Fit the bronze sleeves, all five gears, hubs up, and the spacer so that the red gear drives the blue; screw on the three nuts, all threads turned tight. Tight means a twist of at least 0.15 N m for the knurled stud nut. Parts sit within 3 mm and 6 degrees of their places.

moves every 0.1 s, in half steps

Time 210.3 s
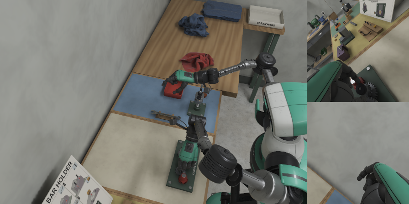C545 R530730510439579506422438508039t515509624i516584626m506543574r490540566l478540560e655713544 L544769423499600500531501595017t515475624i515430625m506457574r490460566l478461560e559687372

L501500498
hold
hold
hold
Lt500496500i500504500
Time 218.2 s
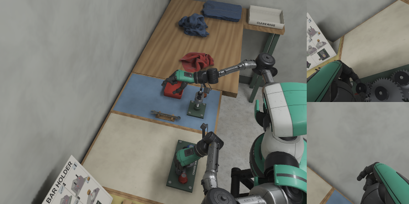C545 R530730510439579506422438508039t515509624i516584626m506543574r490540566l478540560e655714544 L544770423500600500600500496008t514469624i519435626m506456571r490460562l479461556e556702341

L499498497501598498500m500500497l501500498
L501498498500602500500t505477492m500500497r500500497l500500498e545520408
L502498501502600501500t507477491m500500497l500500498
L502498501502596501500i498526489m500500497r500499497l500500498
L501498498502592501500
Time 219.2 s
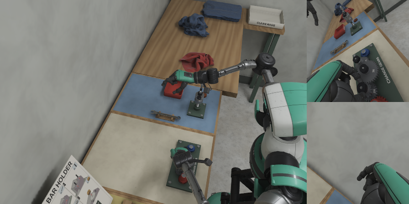C545 R530730510439579507422438508039t515509624i516584626m506543574r490540566l478540560e655713544 L543770423499600500491500400009t516469624i523436626m506455563r490459556l478459551e565713320

L503498497498598499500
L503498497498602499500
L503498497498604499500
L504498495496604498500e462504586
L505498494496604498500
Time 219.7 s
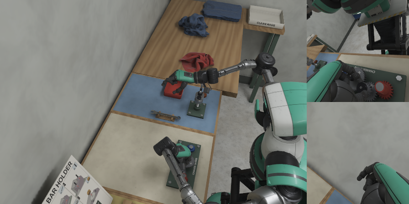C545 R530730510439579507422438508039t515509624i516584626m506543574r490540566l478540560e655713544 L544770423500600501410500456008t523468624i522435626m506455563r490457556l478458551e555718338

L502498495497602501500t500478492i498528488e473490591
L501498498497594501500
L497496503497558501500
Li500524490
Lt497484494
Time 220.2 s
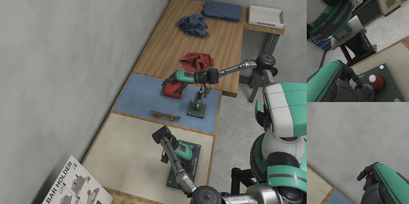C545 R530730509439579507422438508039t515509624i516584626m506543574r490540566l478540560e655713544 L544770421500600500400500508000t525460621i515439625m506455563r490457556l478458551e551718352

Lt493485494i502523490
Lt495495498i503515494
Lt498506503i499503499
L495498511t499510504i497497500
Lt499512504i499498500
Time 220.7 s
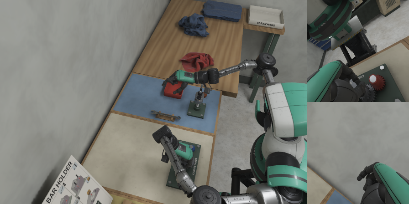C545 R530730510439579507422438508039t515509624i516584626m506543574r490540566l478540560e655713544 L544769422500600501400500508000t527451618i516437625m506455562r490457556l478458551e551717352

Lt498512504i499499500
Lt497511503i500499499
Lt493517505i500495500m500500502r500501502l500501501
Lt490523506i500494500m500500504r500502504l500501504
Lt485526505m500502507r500503505l501502506
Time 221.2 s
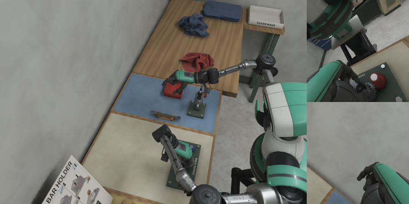C545 R530730510439579507422438508039t515509624i516584626m506543574r490540566l478540560e655713544 L544769423500600501400500508016t522473624i515430625m506455565r490459558l478459553e551717353

Lt486518502i500498500m500502508r500501506l500500504
L501500498498500499500t494503500m500501507l500500502
Lt500496500i500501500m500501503r500499503l500500502
Lt502494500m500500502r500500502
Lr500500502
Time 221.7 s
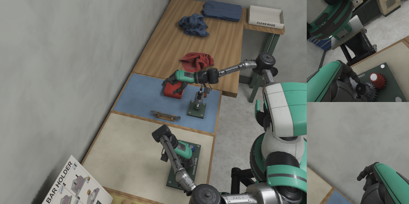C545 R530730510439579507422438508039t515509624i516584626m506543574r490540566l478540560e655713544 L544770423500600500400500508020t515478624i515429625m506457573r490459565l478460558e551717353

Ll501500501
Lr500501501
hold
Ll500501501
L502500501500496500500t500494499i500506499e501492498
L502500501500492500500t500499500i500501500
L500500500500490500500t501493499i501507499m500500499r500499499
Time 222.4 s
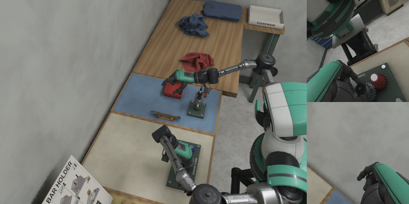C545 R530730510439579506422438508039t515509624i516584626m506543574r490540566l478540560e655713544 L544770423500600500400500504016t515475624i516432625m506457574r490460566l478461559e551716353

L500500500500484500500t500501500i500499500m500499501r500499500
L500500500500456500500
L498498499502426501500i499497501r500500501e515500437
L499498497502408501500i499499500
L502498496500400500500e533492412
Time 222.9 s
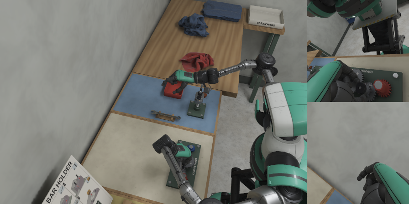C545 R530730510439579506422438508039t515509624i516584626m506543574r490540566l478540560e655713544 L544770423500600499414499448017t515475624i515431625m506456574r490460566l478461559e554717341

L501500498500396500500
L500498500503404499500
L500498500504442500500
hold
L500500500500498500500
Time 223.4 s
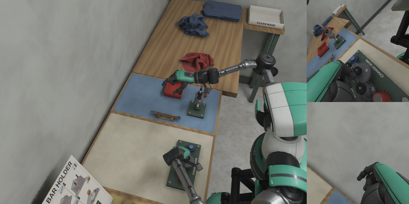C545 R530730510439579507422438508039t515509624i516584626m506543574r490540566l478540560e655713544 L544770423500600500454500411017t515476624i515431625m506456574r490460566l478461559e561716326

hold
hold
Lt500497500i500502500
Lt500496500i500504500
Lt500496500
Lt500496500i500499500
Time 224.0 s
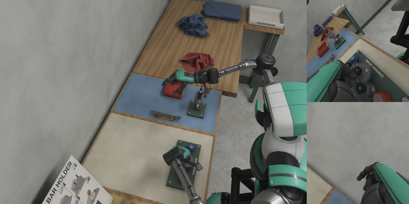C545 R530730510439579507422438508039t515509624i516584626m506543574r490540566l478540560e655713544 L544770423500600500454500411013t515472624i515432625m506456574r490460566l478461559e561716326

Lt500497500
Lt500501500i500501500
Lt501492498i501511498m500501498r500500499l501500499
Lt501487496i502516496m500500497r500500497l501500497
L500500500500508500500t501490497i502512497m500500497
L501500498500540500500t501490497i502512497m500500497r500500497l501500497e483500528
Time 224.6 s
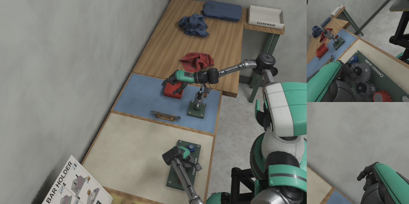C545 R530730510439579507422438508039t515509624i516584626m506543574r490540566l478540560e655713544 L544770423500600500449500414010t515469624i515434625m506456572r490460563l479461557e561716326

L503498499500574500500t501489497m500500497r500500497l501499498
L502498501500588500500m500500497r500500497l501499498e466502570
L501498503499590502500t499489497i502514496m500500497r500500497l500500498
L502500501499590502500t497486496i503517495m500500497r500500497l500500498
L502500501498582499500t495484495i503519494m500500497l500500498e478502574
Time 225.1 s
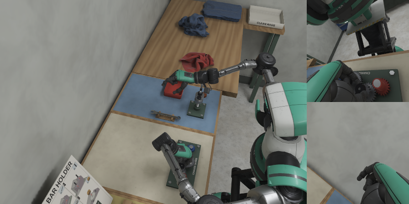C545 R530730510439579507422438508039t515509624i516584626m506543574r490540566l478540560e655713544 L544770423500600501405500470008t521469624i515435625m507456567r490460559l479460553e553717344

L498498504498550499500t494481493i503520493m500500497r500499498l500499498
Lt493479492i503521492m500500497
L498498505501502503500t492479492i504522492m500499498r499499498l500499499
Li504523491m500499498r499499499l500499499
Lt495486495i503516494m500499499r500499499
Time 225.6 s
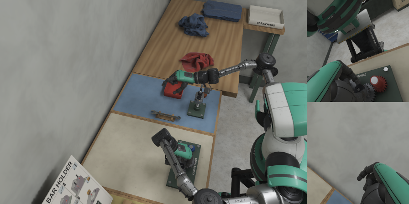C545 R530730510439579507422438508039t515509624i516584626m506543574r490540566l478540560e655713544 L544770422500600500400500492006t522467623i515437625m507455563r490459557l478459551e552717349

L499500506500496500500t498496499i501505499m500501501r501500500l500500501
L498500505500492500500t500501500i500499500m500501501r501501501l500501501
L498498505501488503500i500499500r500501501
L498500504501482503500t499502500i500499500
L498500504500462500500t498502500i500499500
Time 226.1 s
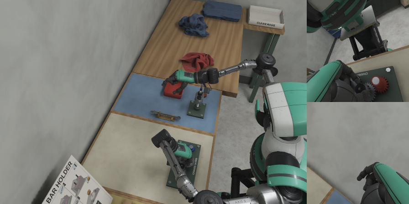C545 R530730510439579507422438508039t515509624i516584626m506543574r490540566l478540560e655713544 L544770423500600500402500481010t524469624i515433625m507456564r491459557l478460552e552717348

L499500502500438500500t498502500i500499500e514498449
L498500499502422501500t498502500
L501498498502414501500e529494425
L501498498500412500500
L501498498500420500500t500499500
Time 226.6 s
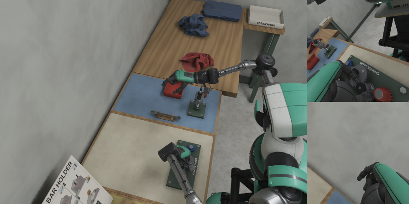C545 R530730510439579506422438508039t515509624i516584626m506543574r490540566l478540560e655714544 L544770423500600499441499420013t522471624i515432625m507456564r491459558l478460552e558716331

L500498500502452501500t500499500e523490462
hold
Li500500499
L500502500501500498500
hold
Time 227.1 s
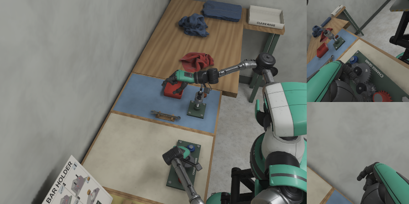C545 R530730510439579506422438508039t515509624i516584626m506543574r490540566l478540560e655713544 L544770423500600500452500412012t522471624i515432625m507456564r491459558l478460552e561715326

hold
Lt493500501i499500501m499500511r500500509l501501508
Lt493498501i499502501
Li500503501
Lt498501500i500505500
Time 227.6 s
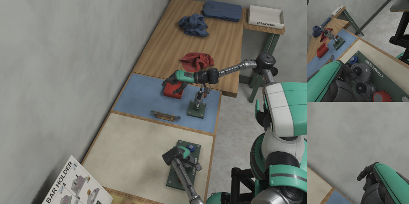C545 R530730510439579507422438508039t515509624i516584626m506543574r490540566l478540560e655713544 L544770423500600500452500412012t515471625i515432626m506456574r491459566l479461560e561715326

Lt500498499i501502499
Lt501487497i502511497m500500498r499500498l500500499
Lt501478493i503520493m500500497r499500497l500500497
Lt502473490i504525491
L501500498500508500500m500500497r500500497l501500497
L500500500499540502500t503475491m500500497r500500497
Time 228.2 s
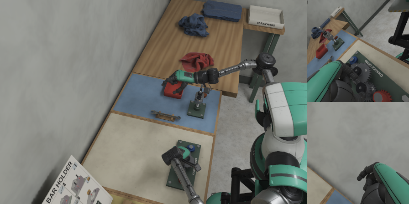C545 R530730510439579507422438508039t515509624i516584626m506543574r490540566l478540560e655713544 L544770423500600500447500415008t515468624i517434625m506456570r490459562l479461556e561715327

L502500501499574502500t503476491m500500497l501499498
L502500501498588499500m500500497r500500497l500500498e466502572
L502500501498590499500
L502500501500592500500t497477491i503525491m500500497r500499497l500500498
L501498503500582500500e479502572
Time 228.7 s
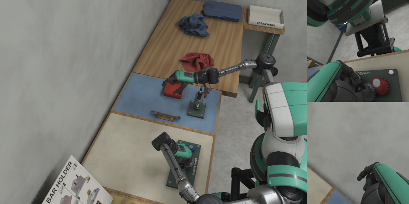C545 R530730510439579507422438508039t515509624i516584626m506543574r490540566l478540560e655713544 L544770422501600500402501480005t522466624i518437625m506456566r490459559l479460553e553717344

L498498504499550502500t494478492m500500497r500499498l500499498
hold
L499498506
Lt492480492m500499499r500499499l500499499
Lt495486495i500516494
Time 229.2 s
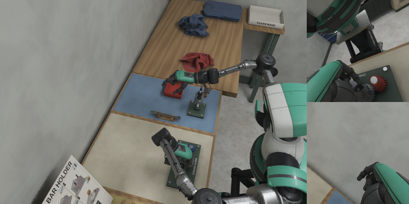C545 R530730509439579507422438508039t515509624i516584626m506543574r490540566l478540560e655714544 L544770422500600500400500494004t522465624i519437625m506455563r490458557l478459551e551717350

L499498508500494500500t498496499i499504499m501500500
L499498508502490501500t500501500i500499500m500501501r500501501l500501501
L499498506502490501500t500501500i501499500
L500500504501484503500t499501500i501499500
L498500504499460502500t498502500i500498500
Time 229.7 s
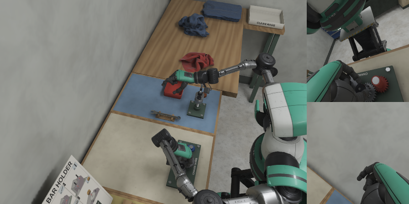C545 R530730510439579507422438508039t515509624i516584626m506543574r490540566l478540560e655714544 L544770423500600500401500483008t525468624i519434625m506456564r490459558l478460552e552717348

L499498502500436500500t498503500i501497500e515498447
L500498500502420501500t497503500
L501500498502414501500e532490424
L501500498502410501500t499500500i500501500
L501498498503418499500t498502500i498502500m500500502r500500502l501500501
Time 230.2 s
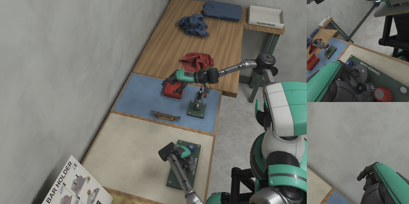C545 R530730510439579506422438508039t515509624i516584626m506543574r490540566l478540560e655713544 L544770423500600500441499420012t522471624i520432625m506456564r490459558l478460552e558715331

L501500498503450499500t496503500i497501500m500501505l501501504
Lt496503500i497499500m500500506
Lm500500504r500500502l500501503
Lt499501500
Lt497497500i499503500m500500505r500501506l501500504
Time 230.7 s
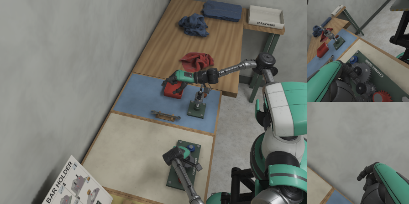C545 R530730510439579506422438508039t515509624i516584626m506543574r490540566l478540560e655713544 L544770423500600500453500412015t518474624i516431625m506457570r490459561l478461556e561715326

Lt497496500i499504500l501500503
Li499505500
Lt499496500i499500499
Lt500499500i500503499
Lt501490497i502513496m500500498r500500499l500500499
Lt502481493i504522493m500500497r500500497l500500497
Lt502476491i504527490m500500497
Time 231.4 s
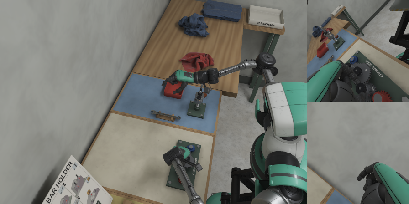C545 R530730510439579506422438508039t515509624i516584626m506543574r490540566l478540560e655713544 L544770423500600500452500412009t515469624i516434625m506456572r490460564l479461557e561715326

L500498500500508500500m500500497r500500497l501500497
L500498500498540499500m500500497r500500497l501499498e482498531
L499500502498572499500i504525491m500500497r500500497l501499498
L499500502500588500500m500500497r500500497l500500498
L500498500500592500500e468506576
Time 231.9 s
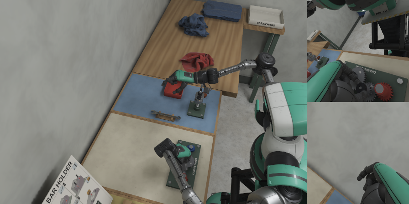C545 R530730510439579507422439508039t515509624i516584626m506543574r490540566l478540560e655713544 L544770423500600501414500449008t522468623i515435625m506456568r491460560l479460554e556717336

L503498499499592502500t495479492m500500497r500499497l500500498
L503498499499582502500e479498572
L499498502500548500500t492480492i505525490m500500497l500499498
Lt491480492r499499499
L498498505499502502500
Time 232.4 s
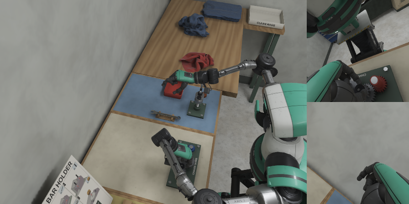C545 R530730509439579507422438508039t515509624i516584626m506543574r490540566l478540560e655714544 L544770422501600500400501493004t522466623i519438625m506456564r490459557l479459551e551717349

Lt491481493i501522491m500499498r499499499l500499499
Lt495487496i499516494m500499499
L500498511502498501500t500497499i500503499m500500501l501500500
L499498513502496501500t503501500i501498501m500501501r500501501l500501501
L497498512502494501500t502501500i501497501
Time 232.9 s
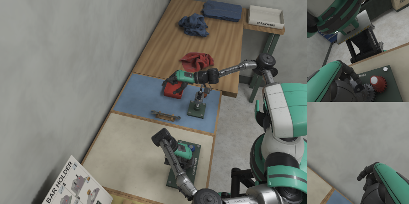C545 R530730510439579507422438508039t515509624i516584626m506543574r490540566l478540560e655714544 L544770422501600500400501493006t524467623i519436626m506456564r490459557l478459552e551717349

L499500508499492502500t500502500i501498500
L500500504499490502500t498502500i501499500
L499500502502480501500t497503500i500499500
L499500502502448501500i500499500e513494456
L500502500500414500500t497501499i500499499
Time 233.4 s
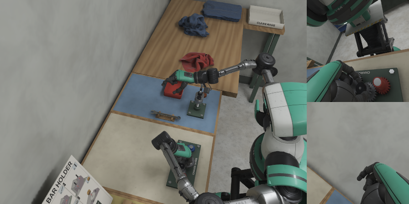C545 R530730510439579507422438508039t515509624i516584626m506543574r490540566l478540560e655713544 L544770423500600500406500465012t522471623i519433626m506456564r490459557l478460552e552717345

L498500499500398500500i500500499
L499504497502396501500t500499500e538492414
L499500497502396501500
L501498498503406499500t494500501i496501500m500500510r500500508l501501507
L502500501503444499500t495495499i497507498m500500507r500500506l501501505
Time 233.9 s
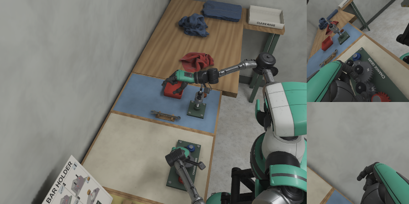C545 R530730510439579506422438508039t515509624i516584626m506543574r490540566l478540560e655713544 L544770423500600500469500405011t518471623i517432625m506457569r490460561l478461556e562714324

L500500500t495505501i496498500m500500506r500500505
Lt497506501m500500502r500500502l500500502
Lt497507501i498496501m500500502r500500502
Lt499498501i499501501m500500502r500500502l500500502
Lt500495500i500504500
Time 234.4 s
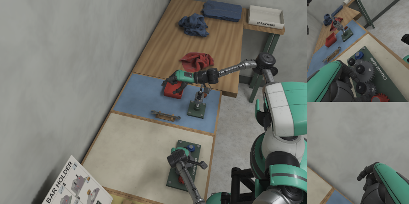C545 R530730510439579506422438508039t515509624i516584626m506543574r490540566l478540560e655713544 L544770423500600500472500404018t514476624i514429626m507457573r490460565l478461559e563714323

Lt501494500i501507500
Lt500494500i501507500
Li500501500
Lt500495499i501507498
Lt501486495i502517495m500500498r500500498l501500498
Lt502477491i504525491m500500497r500500497
L500498500500504500500t503476491i505527490m500500497l501499497
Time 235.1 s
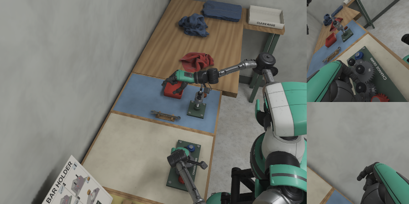C545 R530730510439579507422438508039t515509624i516584626m506543574r490540566l478540560e655713544 L544770423500600500471500404009t515469624i515435626m507457572r490460564l479461558e563714323

L500498500500524500500t503475491m500500497r500500497
L502498501500546500500m500500497r500500497l501500498e481502529
L504500500500556500500t501476491i502527489m500500497l500500498
L507498499498558499500m500500497r500500497l500500498
L508498497498558499500
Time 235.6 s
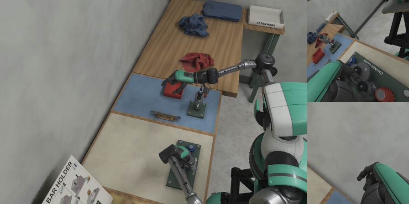C545 R530730510439579506421439508039t515509624i516584626m506543574r490540566l478540560e655713544 L543770424500600500439500421008t518469624i520435626m507457567r490460560l479460554e558716330

L509500495498554499500m500500497r500499497l500499498
L503500497500532500500
L501500498500512500500e496494509
Lt503475490m500499498r500499498l500499498
hold
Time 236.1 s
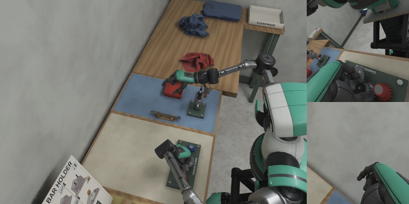C545 R530730510439579507422439508039t515509624i516584626m506543574r490540566l478540560e655714544 L544770423500600500421500439007t516469624i523436626m507456564r490459557l478459552e556716336

Lt504472488i498530486m500499499r500499499
L500498500500504500500t505469486i499533484r499498499
L499498502500512500500t505468486
L496500505499526502500
L495500506499540502500t507468485i505532485
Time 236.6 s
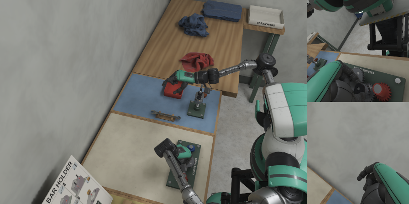C545 R530730510439579507422438508039t515509624i516584626m506543574r490540566l478540560e655714544 L544770422500600500417500444008t515469624i516436625m507455563r490457556l478458551e555717338

L497498507500548500500
L497498507500548500500e486500546
L498498505502530501500t501468486e491496531
hold
L498498504500502500500t497470486
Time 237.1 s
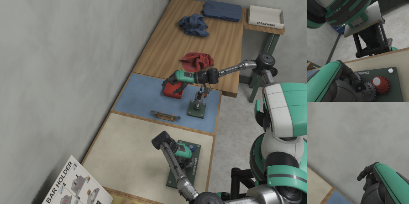C545 R530730510439579507422438508039t515509624i516584626m506543574r490540566l478540560e655714544 L544770423500600500403500476007t523468624i515436625m507455563r489457556l478458551e552717346

L498498504500500500500
L498498504500502500500t496469487
L498498504500518500500
L498498504500534500500
L500498504499542502500t494470487i506533485
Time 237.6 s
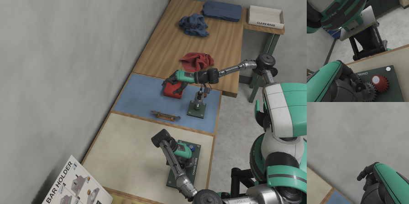C545 R530730510439579507422438508039t515509624i516584626m506543574r490540566l478540560e655714544 L544770423501600500401501489007t524467624i515436625m507455563r489457556l478458551e551717349

L500498504499538502500e495492535
L500498504500524500500t490471487i506533484
hold
Lt488471487
L500498500
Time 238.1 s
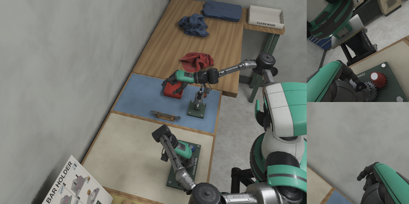C545 R530730510439579507422438508039t515509624i516584626m506543574r490540566l478540560e655713544 L544770424500600500400500507007t525467624i515436625m507455563r489457556l478458551e551717354

Lt491478492i504525491
Lt497494498i501508498
Lt500501500i500499500
L500496500t500501500i500499500
L500488500t499502500i500499500
L496456500t499502500i500499500
L489432500501494498500t497507500i500495499m500500502r500501502l500501501
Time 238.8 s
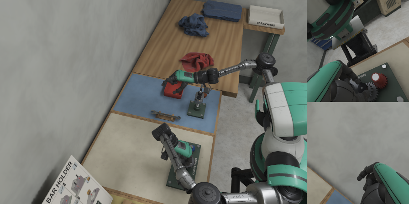C545 R530730510439579507422438508039t515509624i516584626m506543574r490540566l478540560e655713544 L543766424500600500400500508011t526470624i515433626m507455563r489457556l478458551e551715354

L483444499505468494500t494512500i500489499r500502504l500502504e504482480
L474468499508442486500t492516501i500485500m500502507r501503505l501503504e506498461
L464482497512430483500t493518500i500484500m500502508r500501506l501501505e510510448
L460486497513426482500t495514500i500488500m500500507r500500504e512516444
L460488496513426482500r500499503l501500503e515516441
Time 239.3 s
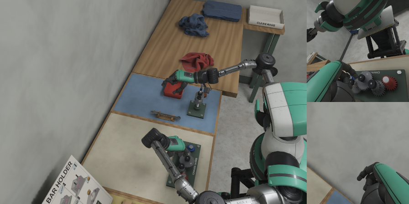C545 R530730510439579506422438508039t515509624i516584626m506543574r490540566l478540560e655713544 L536757424510599510410513459042t517492624i515413625m507457572r490459563l478461557e553715344

L460490496513426482500m500499502r500500502l500500502e522510435
L460486497512426483500r500500502l500500502
L461490498512426483500
L464490497515426487500r500501501
L464488497517426492500r500501501
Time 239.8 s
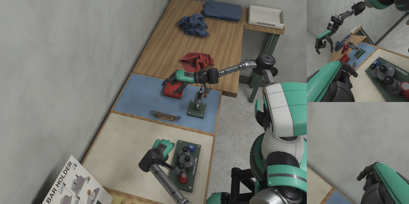C545 R530730510439579506422438508039t515509624i516584626m506543574r490540566l478540560e655713544 L526754424512595529460531414047t515495624i515411625m507456574r490459565l478461559e560718327

L467488496520426500500e549500430
L469490497520426504500e550492437
L469490497521428507500e548488447
L470490500519432506500
L479490502515450507500
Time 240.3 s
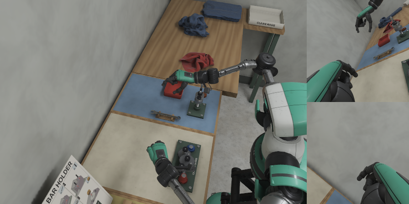C545 R530730510439579506422438508039t515509624i516584626m506543574r490540566l478540560e655713544 L516751424487589544515545412047t515495624i515411625m507456574r490460566l478461559e572716312

L490492502511470505500
L493496501507478503500
L493498501505480502500e504476502
L495498502504480502500
L495498502504480500500
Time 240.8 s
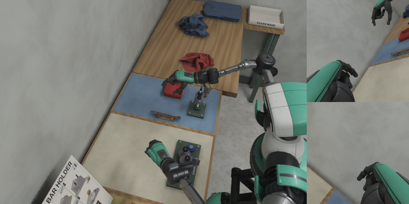C545 R530730510439579507422438508039t515509624i516584626m506543574r490540566l478540560e655713544 L512750425471584545538553424047t515495624i515411625m507456574r490460566l478461559e574710311

L493496501506480501500
L487498501508470501500
L480494500510458502500
L478492501514454504500
L483490503511466505500
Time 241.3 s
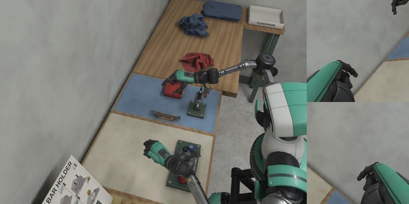C545 R530730510439579507422438508039t515509624i516584626m506543574r490540566l478540560e655713544 L507748425457580541558560444047t515495624i515411625m507456574r490460566l478461559e572720312

hold
hold
hold
hold
hold
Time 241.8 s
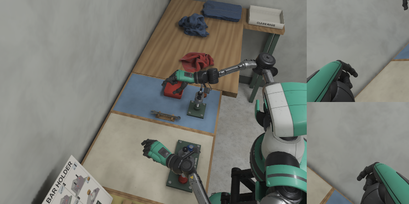C545 R530730510439579507422438508039t515509624i516584626m506543574r490540566l478540560e655713544 L506747425453579540560562449047t515495624i515411625m507456574r490460566l478461559e571721313

hold
hold
hold
hold
